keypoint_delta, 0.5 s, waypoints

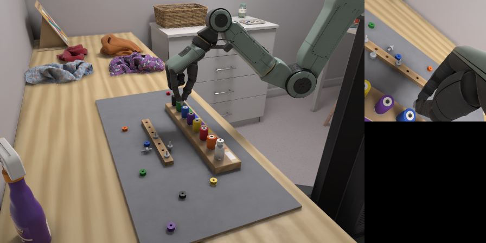R -3 397 891, -3 100 -1, -93 -3 -36, 0, tips 19 47 148, 22 65 150, 8 53 77, -14 50 69. Camera 512, 0 48 88, 100 0 0

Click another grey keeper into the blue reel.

R510504507507500503499501500t502510497i502490497m500501499r500501499
